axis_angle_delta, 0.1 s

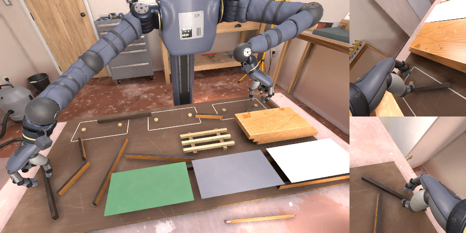R 618 -628 54, 0 0 -100, 44 -90 0, 22, tips 15 28 124, 24 65 125, 7 65 125, -10 41 61, -22 40 56. L 438 222 68, -1 0 -100, -51 -86 0, 31, tips 15 -24 124, 24 -70 125, 6 -69 125, -10 -41 66, -22 -39 59. Base. Camera 965 -248 482, -77 12 -63, 20 98 -6

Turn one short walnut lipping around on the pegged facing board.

right position: 0.0 0.0 0.0; rotation: 0.78 0.51 0.37 0.1; gripper: 2.2; thumb: 0.0 0.0 0.0; index: 0.0 0.0 0.0; middle: 0.0 0.0 0.0; ring: 0.0 0.0 0.3; little: 0.0 0.0 0.2
left position: 0.4 -2.5 0.0; rotation: -0.03 -0.04 -1.00 8.5; gripper: 3.1; thumb: 0.0 0.0 0.0; index: 0.0 0.0 0.0; middle: 0.0 0.0 0.0; ring: 0.0 0.0 0.0; little: 0.0 0.0 -0.1
